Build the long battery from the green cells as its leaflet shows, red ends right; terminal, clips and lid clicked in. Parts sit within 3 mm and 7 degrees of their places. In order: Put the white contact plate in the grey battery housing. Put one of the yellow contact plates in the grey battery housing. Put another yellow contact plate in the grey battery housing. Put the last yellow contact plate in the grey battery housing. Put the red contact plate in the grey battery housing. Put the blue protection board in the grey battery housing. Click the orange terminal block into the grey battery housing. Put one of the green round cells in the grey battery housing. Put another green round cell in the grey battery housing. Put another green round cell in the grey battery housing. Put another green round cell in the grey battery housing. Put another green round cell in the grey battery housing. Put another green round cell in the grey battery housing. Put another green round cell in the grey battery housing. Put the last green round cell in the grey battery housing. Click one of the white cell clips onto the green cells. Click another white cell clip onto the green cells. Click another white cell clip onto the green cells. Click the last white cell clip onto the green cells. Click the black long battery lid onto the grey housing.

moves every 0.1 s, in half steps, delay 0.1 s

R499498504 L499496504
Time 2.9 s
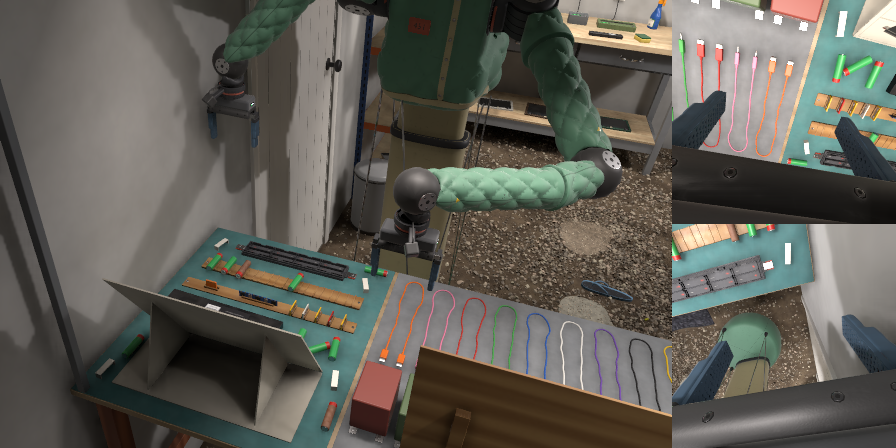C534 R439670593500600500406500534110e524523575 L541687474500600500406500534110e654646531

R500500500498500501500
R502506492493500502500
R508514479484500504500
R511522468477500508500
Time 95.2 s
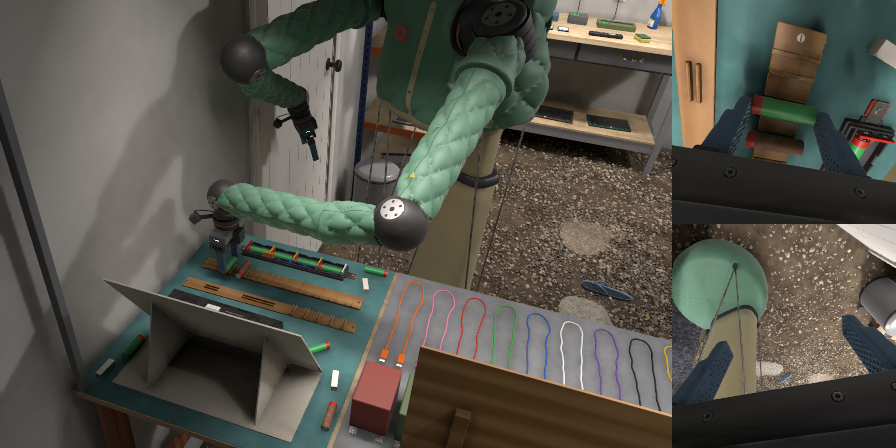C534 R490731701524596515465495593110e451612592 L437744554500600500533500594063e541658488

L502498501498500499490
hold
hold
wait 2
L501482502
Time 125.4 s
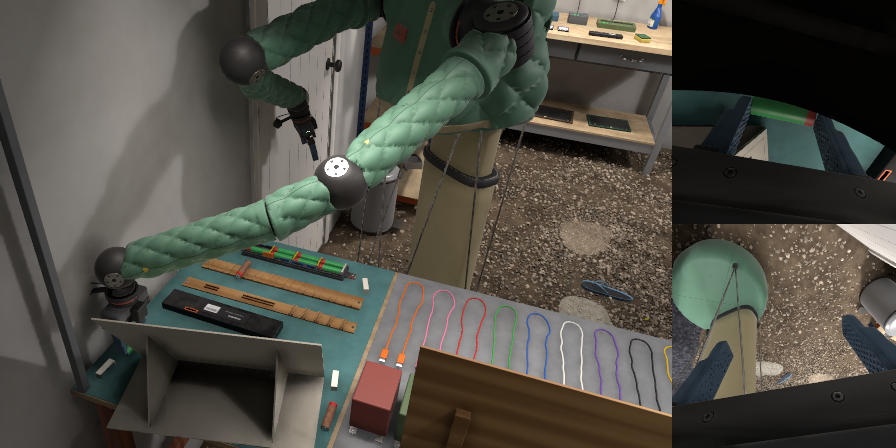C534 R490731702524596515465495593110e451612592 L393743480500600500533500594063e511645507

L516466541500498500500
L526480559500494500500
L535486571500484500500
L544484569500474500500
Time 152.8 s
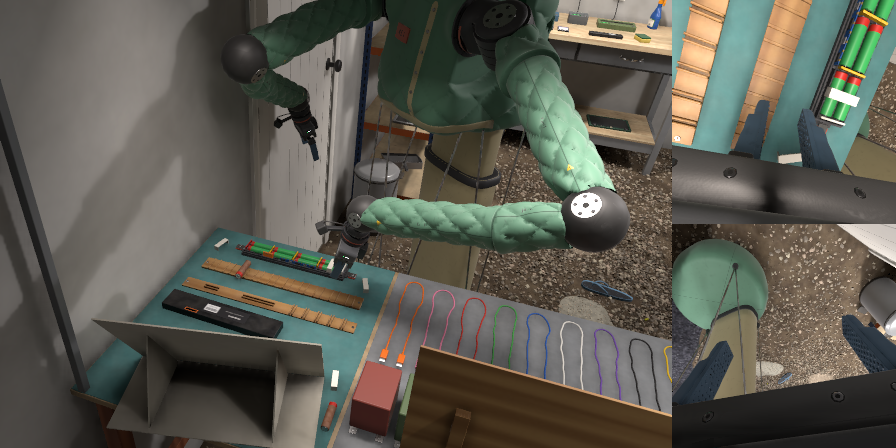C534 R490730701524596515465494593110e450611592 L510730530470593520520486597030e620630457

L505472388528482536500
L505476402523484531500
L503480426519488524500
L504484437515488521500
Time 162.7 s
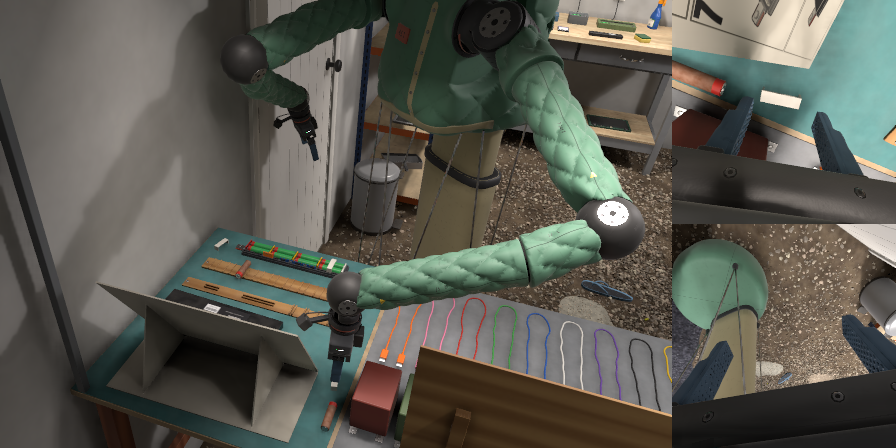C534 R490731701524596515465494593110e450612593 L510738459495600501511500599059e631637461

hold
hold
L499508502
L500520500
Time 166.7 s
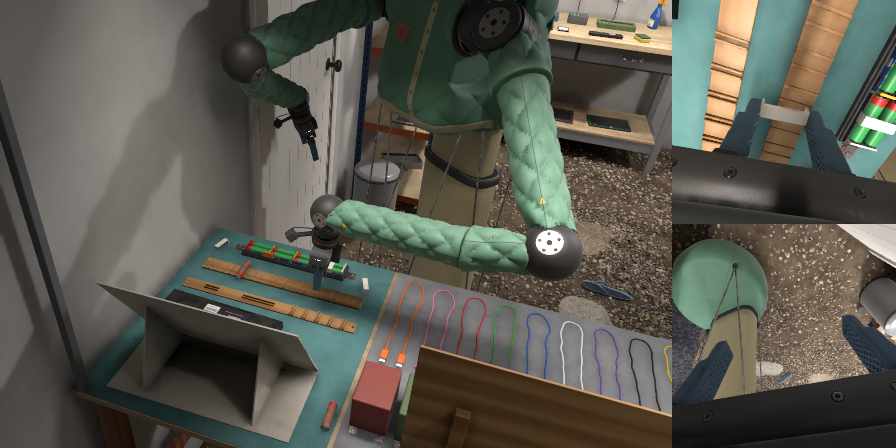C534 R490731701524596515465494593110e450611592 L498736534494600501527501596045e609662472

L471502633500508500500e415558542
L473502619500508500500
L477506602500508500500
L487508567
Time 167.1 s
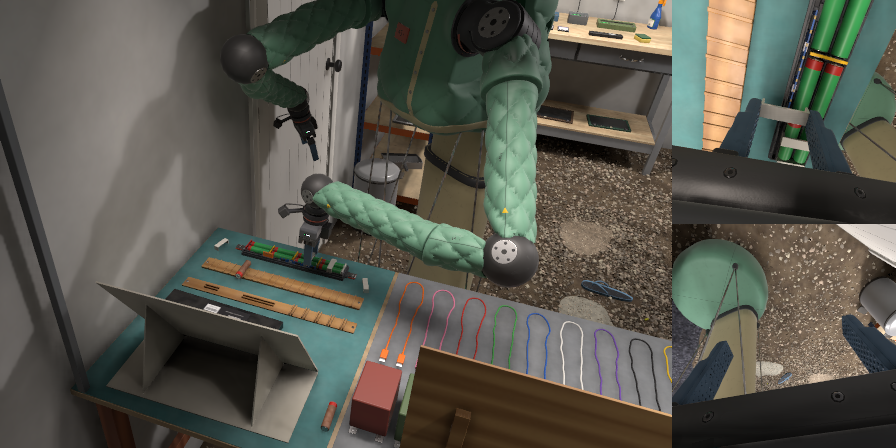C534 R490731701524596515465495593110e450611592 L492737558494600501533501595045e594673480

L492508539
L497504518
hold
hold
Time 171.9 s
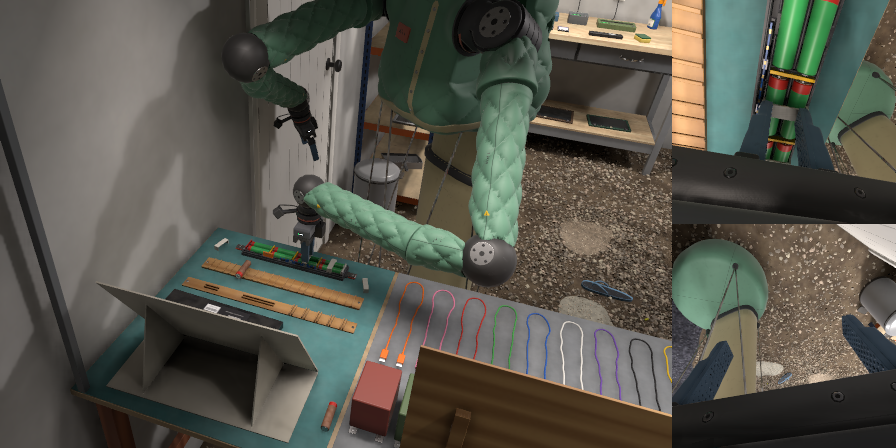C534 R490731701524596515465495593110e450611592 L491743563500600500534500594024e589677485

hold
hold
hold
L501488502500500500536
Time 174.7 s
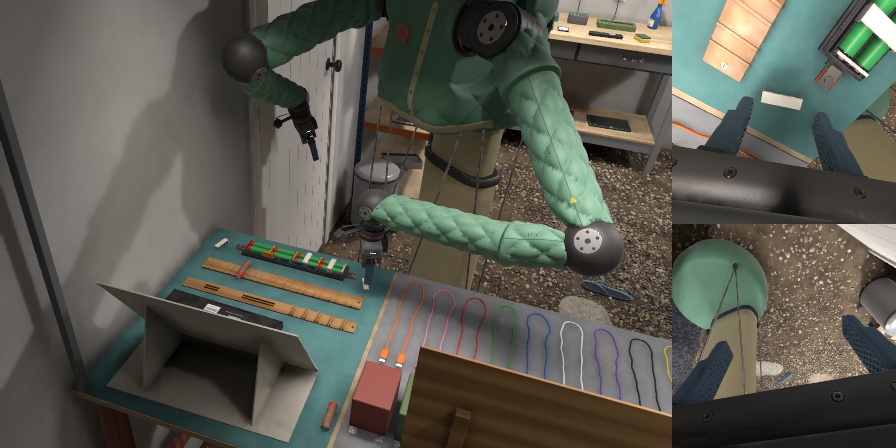C534 R490731701524596515465494593110e450611592 L531739540500600500497500600060e633657472

L502538499
L502530501
L501518502
hold
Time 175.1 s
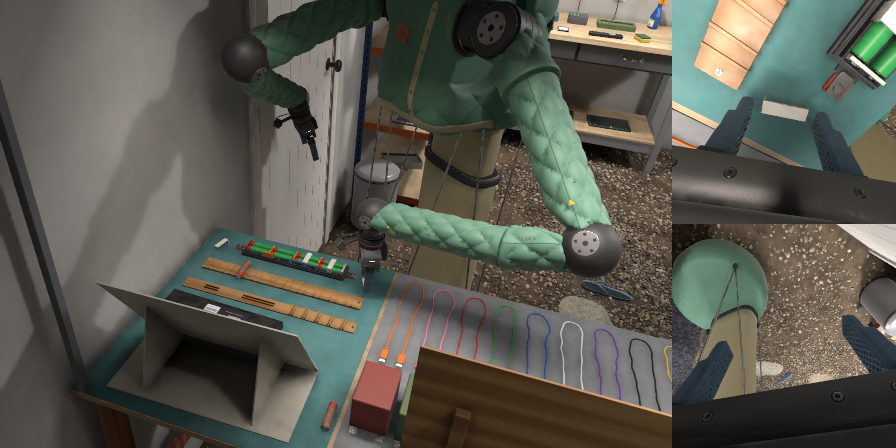C534 R490731701524596515465494593110e450611592 L531746540500600500497500600060e633659473

hold
hold
L499496502498500499460
L499496502498500499460
L499498502500500500460
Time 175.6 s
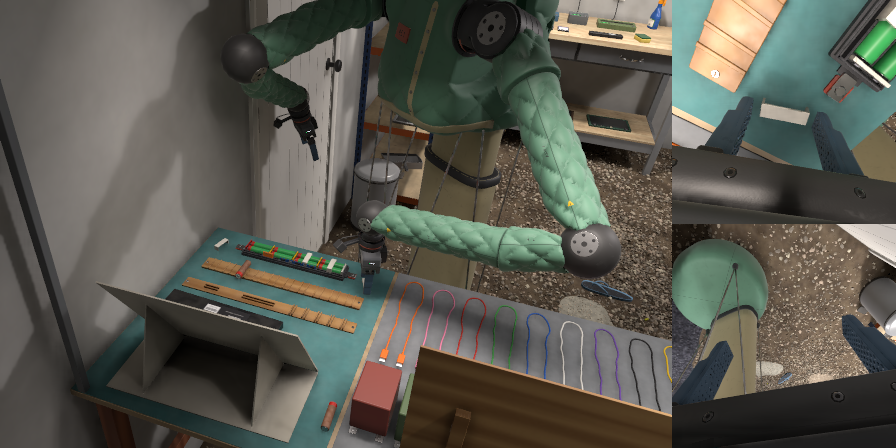C534 R490731701524596515465494593110e450611592 L531747540500600500497500600060e633659473

L501498502500500500460
L501498502500500500490
L501496502500500500490
L501498502500500500490
hold
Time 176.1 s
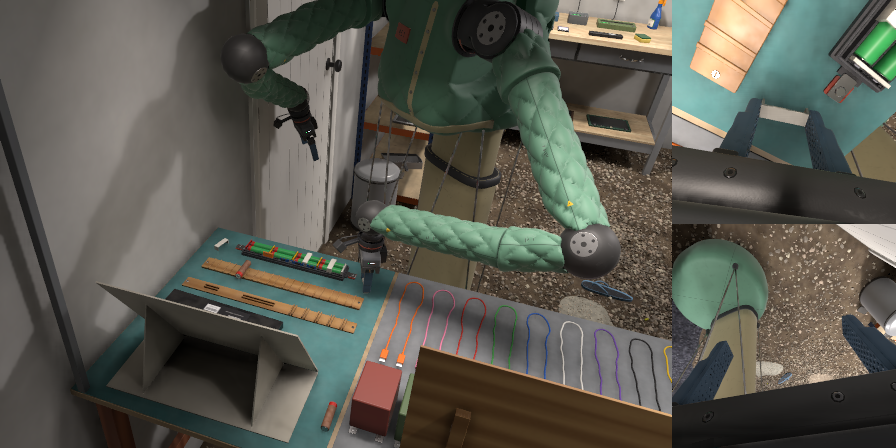C534 R490731701524596515465494593110e450611592 L531747540500600500497500600045e633659473

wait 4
L499482502
L497466503
L482452512500502500500e475494491
L463448523500506500500
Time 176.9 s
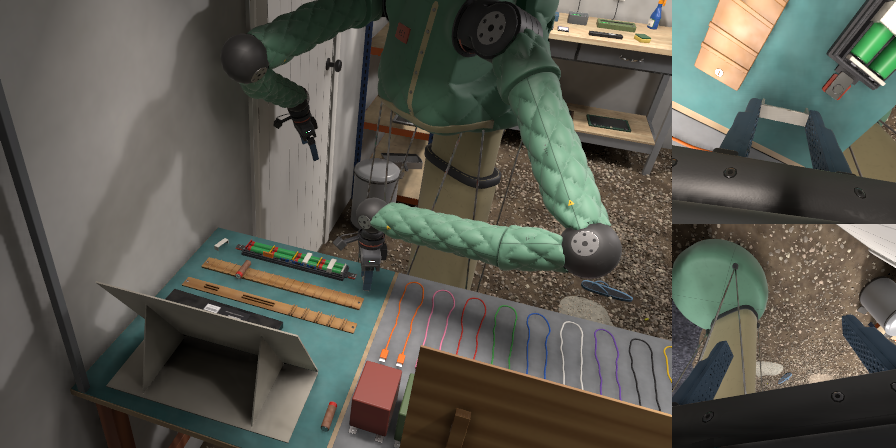C534 R490731701524596515465494593110e450611592 L531744540500600500497500600045e633658473

L432456538500512500500
L408476550501518498500
L395492555499520498500
L389498560498520499500
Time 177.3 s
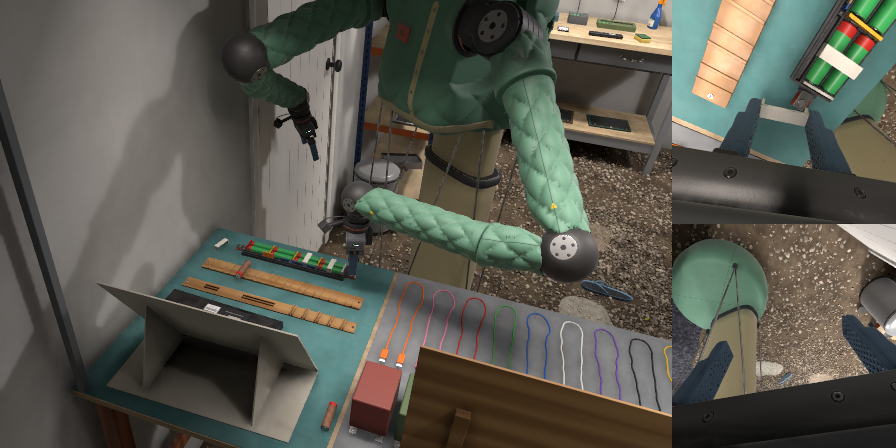C534 R490731701524596515465494593110e450611593 L519736546500600500505500600045e620664474

L391502560499520502500e377546536
L394502559499520502500e379536536
L397500556499520502500
L400502557500518500500
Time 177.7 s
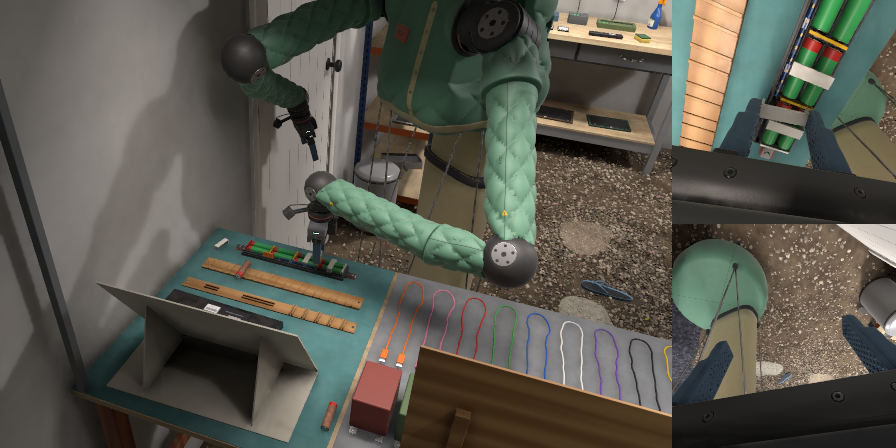C534 R490731701524596515465494593110e450611592 L496737558500600500520500598045e595674481

L411502549500516500500
L430504539500514500500
L454504525
L475504518499504502500
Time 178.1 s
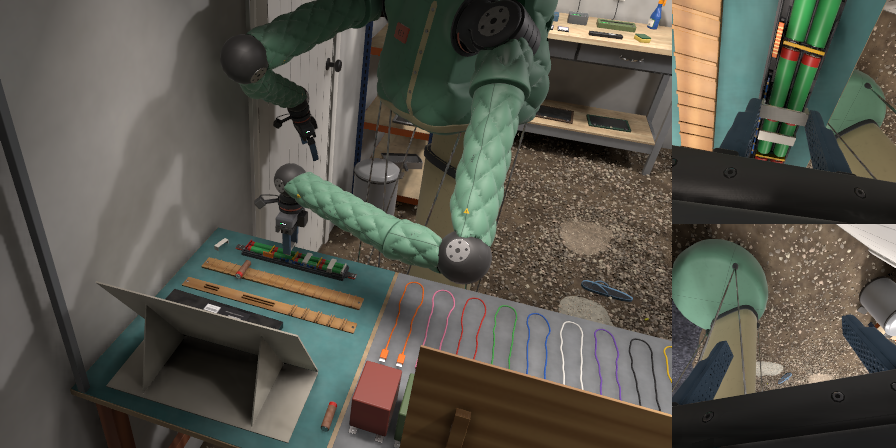C534 R490731701524596515465495593110e450611592 L477738567501600500531500595045e576679489

L489500510
hold
hold
hold
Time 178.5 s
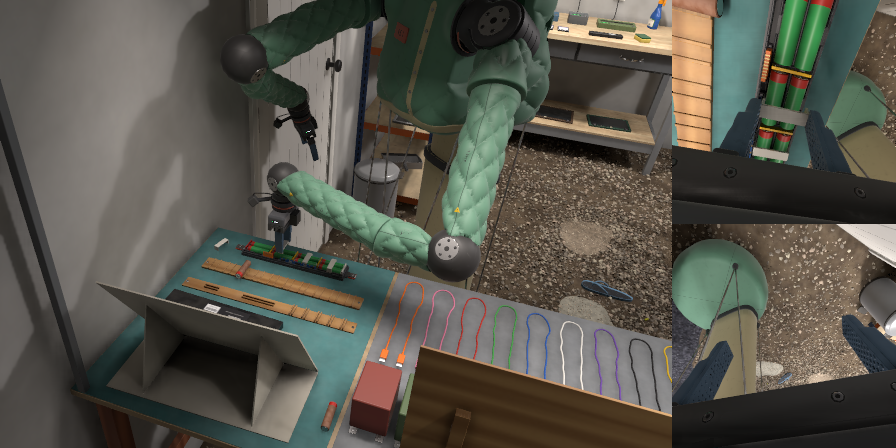C534 R490731701524596515465494593110e451611592 L474739569500600500533500594045e572680491

L500510500500502500500
L502520501
L502524501
L501520502500500500500
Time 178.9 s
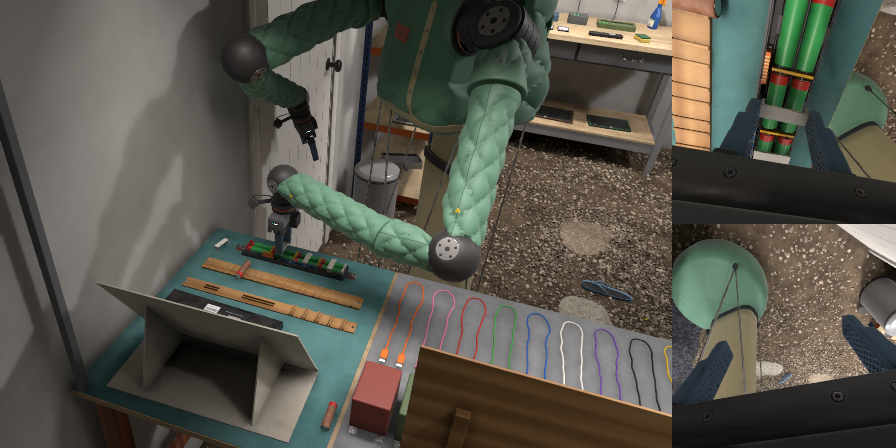C534 R490731701524596515465494593110e450611592 L474741569500600500534500594045e573680491

L501512502
hold
hold
L501498502500500500510
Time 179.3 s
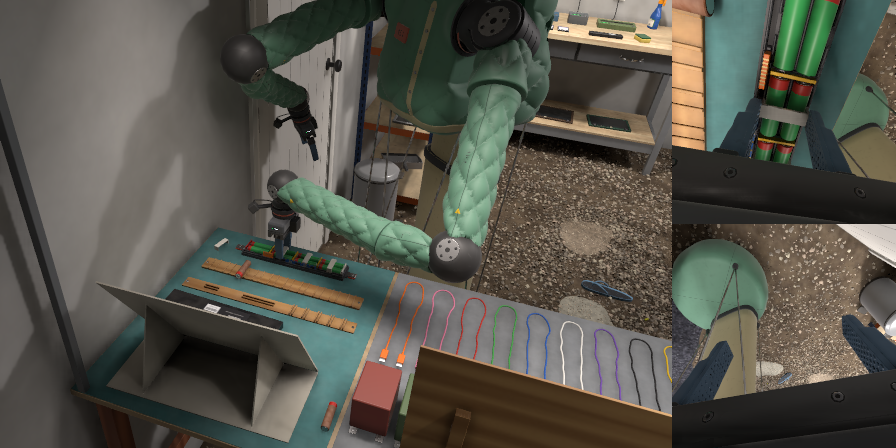C534 R490731702524596515465494593110e450611592 L474744569500600500534500594045e573681492

L501498502500500500508
hold
hold
L501496502
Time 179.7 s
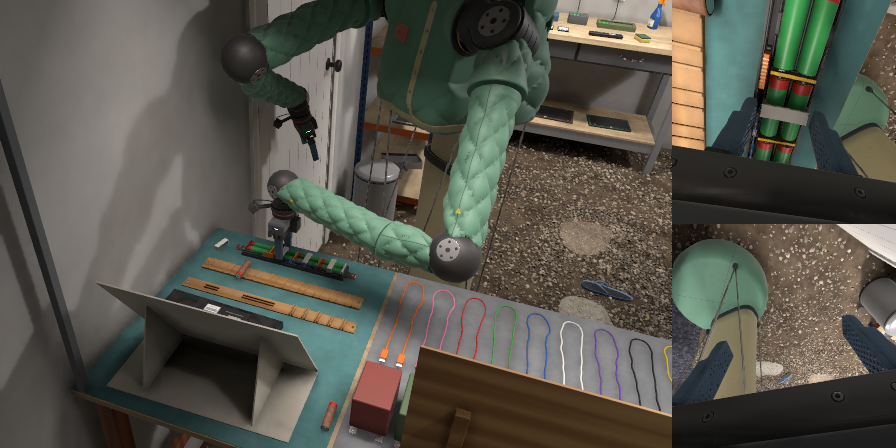C534 R490731701524596515465494593110e450611592 L474744569500600500534500594053e573681492

L501488502
L501482502
L499486502
hold
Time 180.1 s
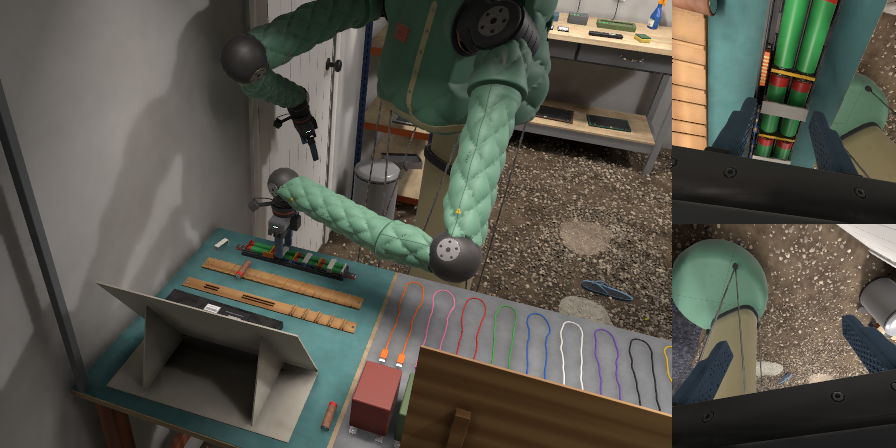C534 R490731701524596515465494593110e450611592 L474742569500600500534500594053e573680492

hold
L501498502500500500471
hold
hold
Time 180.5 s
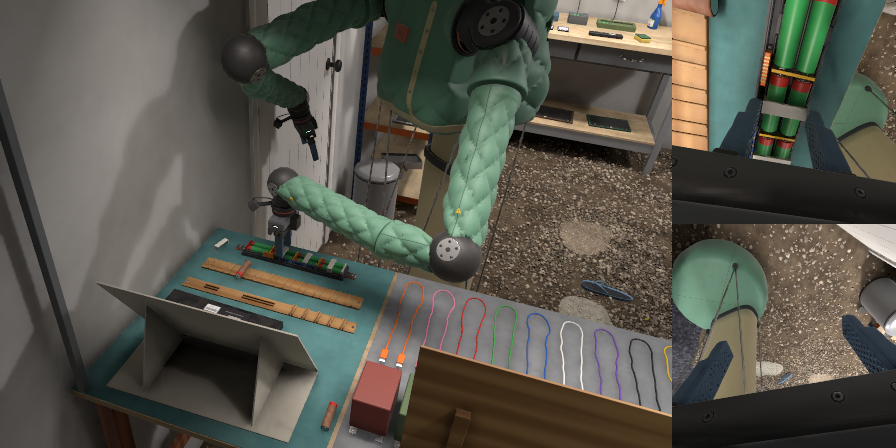C534 R490731701524596515465494593110e450611592 L474742569500600500534500594034e573680492

hold
hold
L499502502
L499506502
L501506502
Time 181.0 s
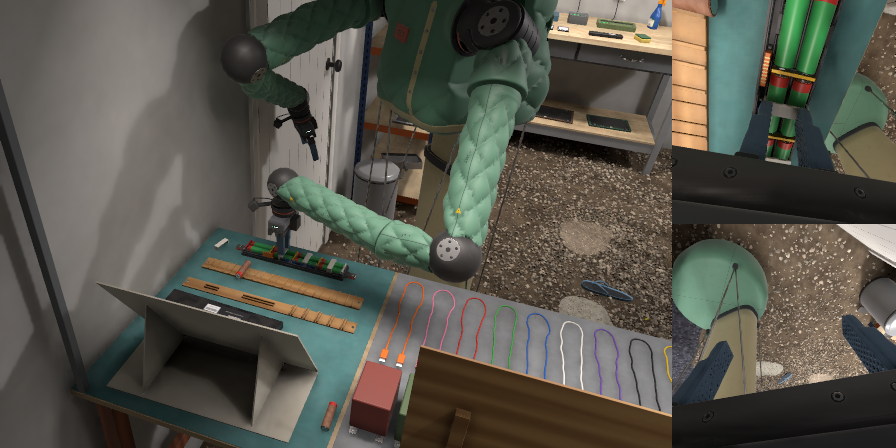C534 R490731701524596515465494593110e451611592 L474743569500600500534500594024e573681492

L501506502
hold
hold
L501512502
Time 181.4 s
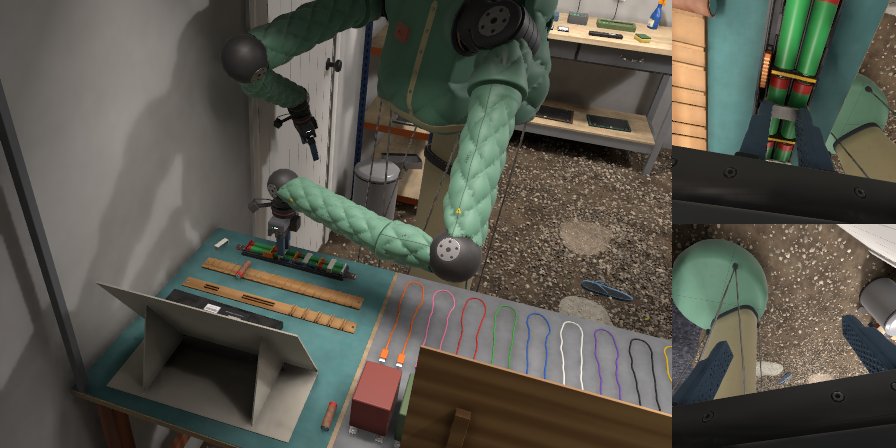C534 R490731702524596515465494593110e451611592 L474743569500600500534500594024e573681492

L501518502
L501522502
L501524502
L501526502
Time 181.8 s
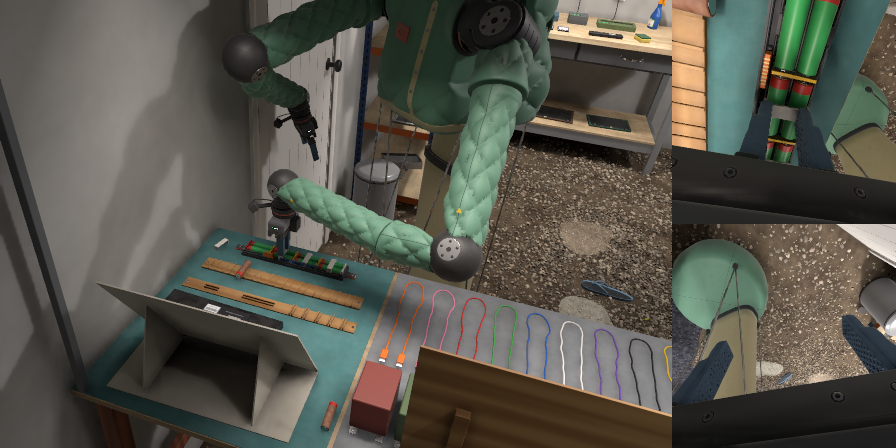C534 R490731702524596515465494593110e450611592 L474743569500600500534500594024e573681492

L501524502
L501514502e494500500
L503506503
L503504503
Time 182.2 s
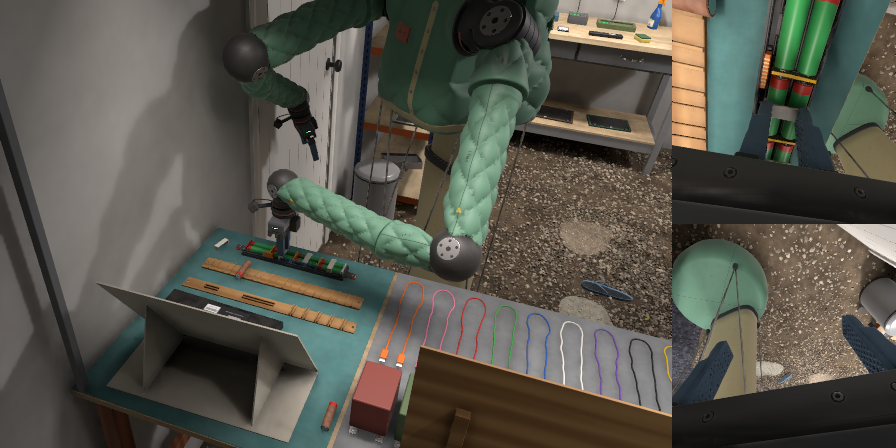C534 R490731701524596515465495593110e450611592 L474743569500600500534500594024e573681492

hold
hold
hold
L501488502500500500536
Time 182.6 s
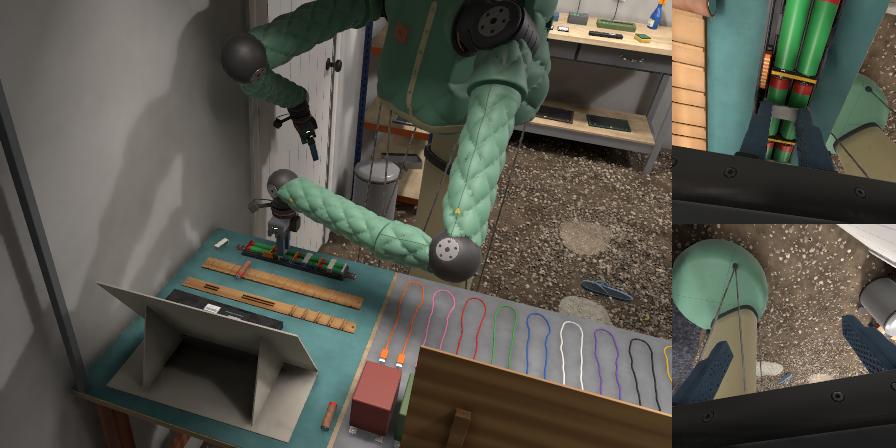C534 R490731701524596515465494593110e450611592 L474743569500600500534500594024e573680491

L497476505
L473468509501504502500
L444470516501508504500
L407480525502514507500
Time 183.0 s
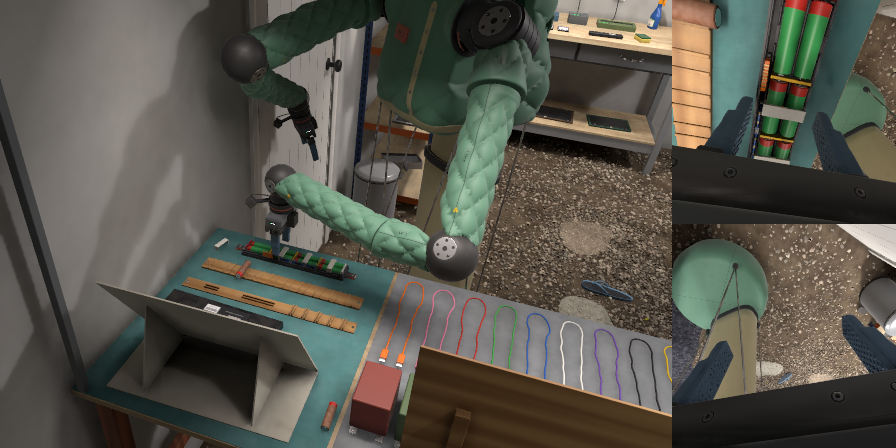C534 R490730701524596515465494593110e450611592 L468738570498600501536500593060e568679492

L381492535504518509500
L371498536505518512500
L377500534503518511500
L389500531503516511500
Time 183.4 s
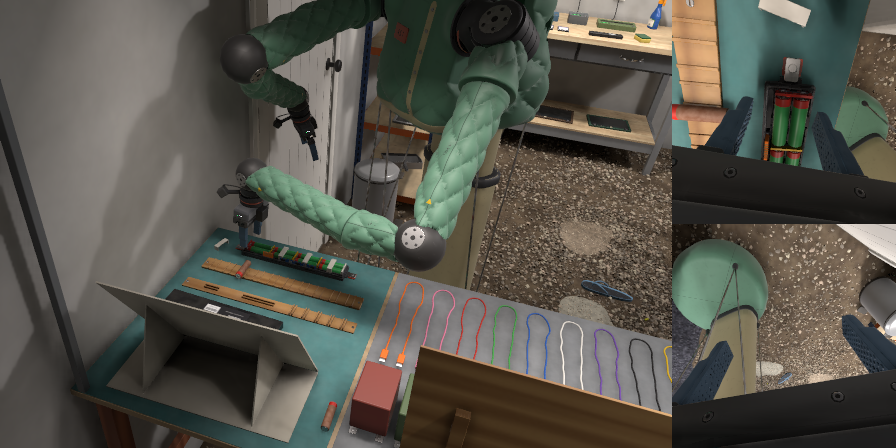C534 R490731702524596515465495593110e450611592 L447738576493600504546499589060e555679499

L409500526504512509500e430488539
L440498517502508507500
L464498511503506505500
hold
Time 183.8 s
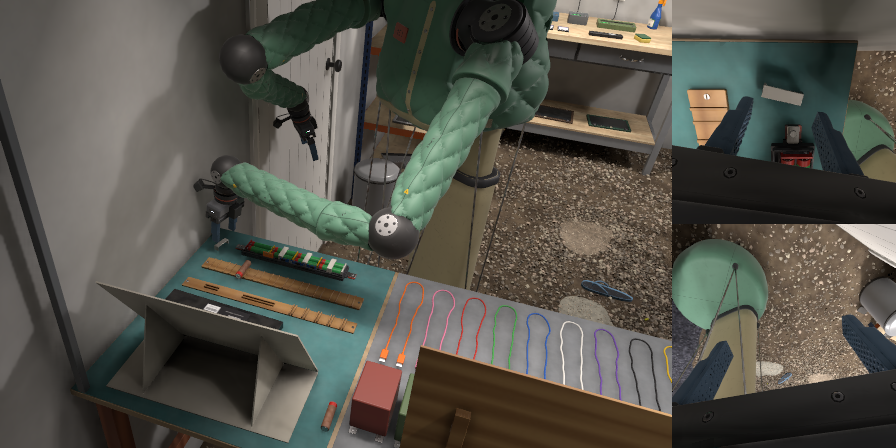C534 R490731702524596515465495593110e451611592 L430739580489599507553500585060e541677506

L496498501
hold
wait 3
L504496501
L504496499
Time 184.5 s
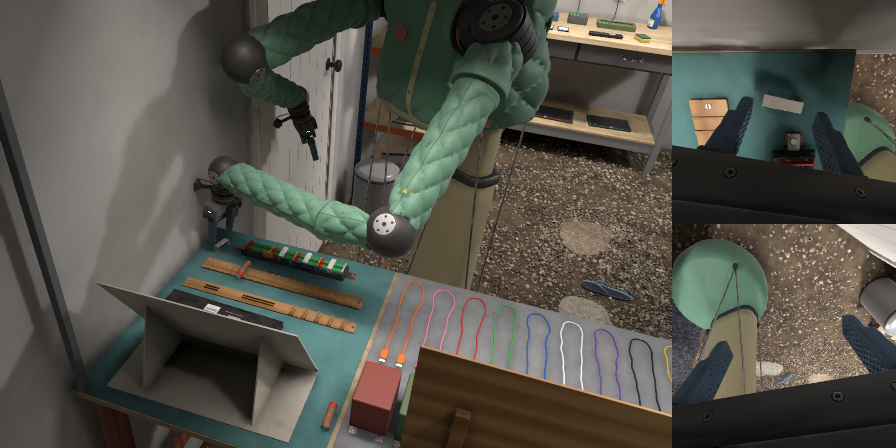C534 R490731702524596515465495593110e451611592 L428739581488599508554500584060e540677507

hold
hold
hold
L501516502
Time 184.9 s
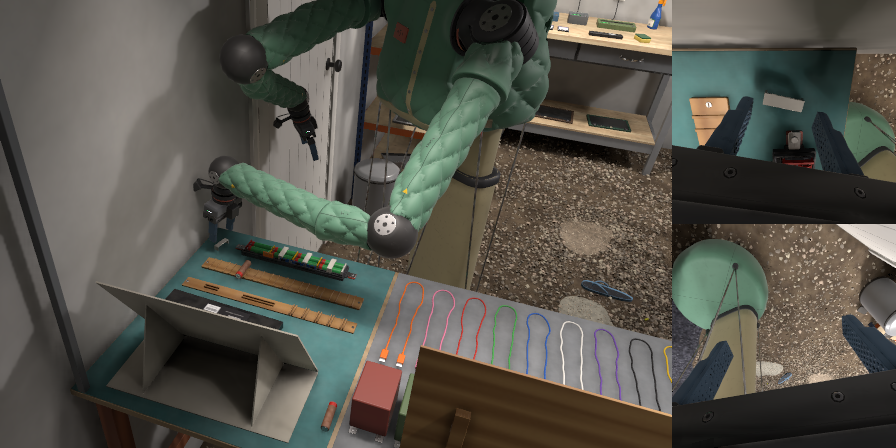C534 R490731702524596515465495593110e451611592 L428739580488599508554500584060e540677507

L499534502
L501540502
L502532501
L504518501
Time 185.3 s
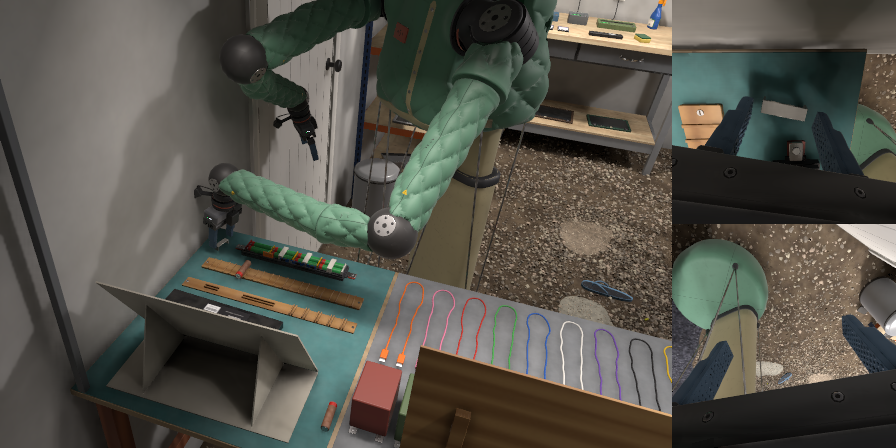C534 R490731702524596515465495593110e451611592 L428745580488599508554500584060e541679508

L502504501
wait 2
L502498501498500499460
L502498501498500499460
L502496501500500500460
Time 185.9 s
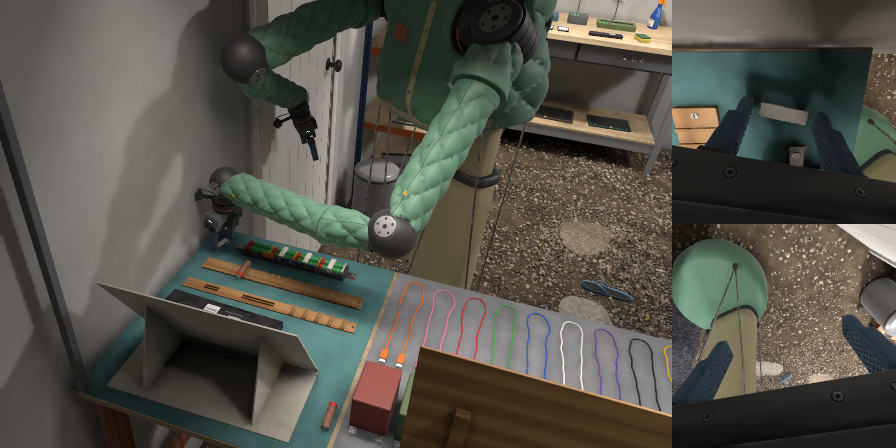C534 R490731702524596515465495593110e451611592 L428747580488599507554500584060e541680509

L502496501500500500460
L502498501500500500490
L501498502500500500490
L502496501500500500490
hold
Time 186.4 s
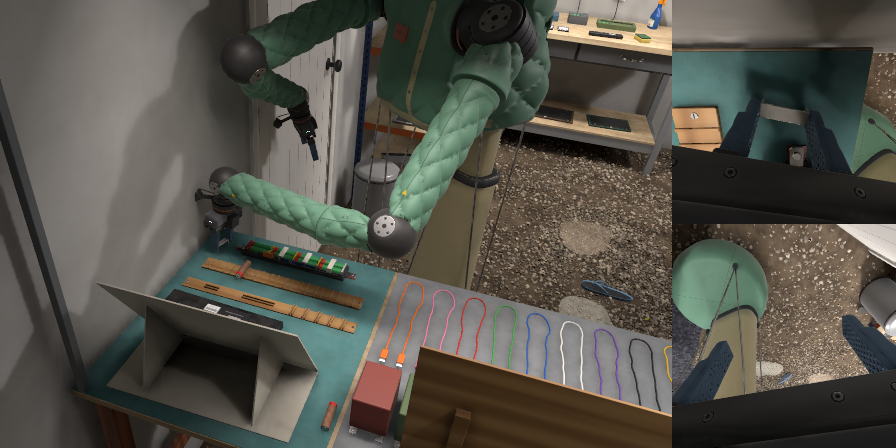C534 R490731702524596515465495593110e451611592 L428747581488599507554500584045e541680509

hold
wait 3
L502482501
L506464500
L524450496500496500500
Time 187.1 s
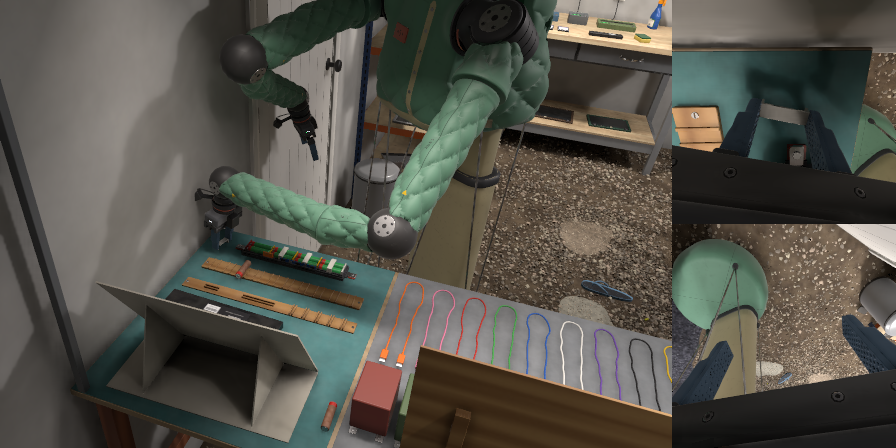C534 R490731702524596515465495593110e451611592 L428746581488599507554500584045e541679509

L549448494500490500500
L582464488500482500500
L605484480500476500500
L603502479500476500500e578514465
